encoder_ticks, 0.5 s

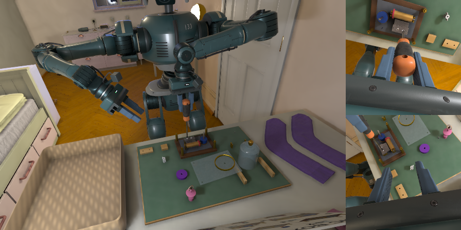R joints 88 80 -93 120 -62 49 -46, 411 -214 231, 22 69 -69, 95 -31 0, 41. L joints 102 10 -101 103 -81 79 92, 371 -31 202, 1 0 -100, 3 -100 0, 30. Torso joints 407. Base. Camera 993 -201 590, -82 15 -55, 23 97 -7
3050,2962,986,3409,1346,2605,1527,41,3206,2164,904,3216,1129,2951,3095,30,407,0,0,2048

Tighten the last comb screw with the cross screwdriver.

3050,2961,986,3408,1346,2605,1527,41,3167,2174,937,3211,1105,2985,2392,0,407,0,0,2048
